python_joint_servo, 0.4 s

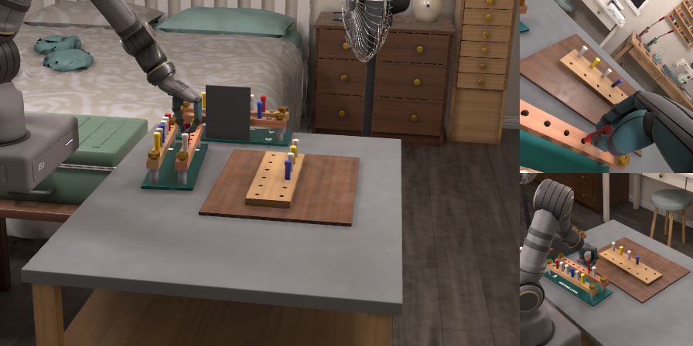R joints 17 24 56 128 -85 43 113, 424 173 108, 0 0 -100, 98 -20 0, 4, tips 13 30 104, 18 49 105, 4 46 106. Torso joints 514. Base. Camera 834 -1588 662, -13 93 -34, 99 15 2
arm.servo_j([0.300, 0.416, 0.973, 2.231, -1.485, 0.757, 1.969])
arm.gripper.move(0.004)
arm.move_thumb(0.013, 0.030, 0.104)
arm.move_index(0.018, 0.049, 0.105)
arm.move_middle(0.004, 0.046, 0.106)
torso.move(0.514)
base.move(0.000, 0.000, 0.000)

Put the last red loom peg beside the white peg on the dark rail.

arm.servo_j([0.275, 0.450, 0.944, 2.232, -1.537, 0.764, 2.013])
arm.gripper.move(0.000)
arm.move_thumb(0.013, 0.038, 0.102)
arm.move_index(0.017, 0.044, 0.103)
arm.move_middle(0.004, 0.042, 0.103)
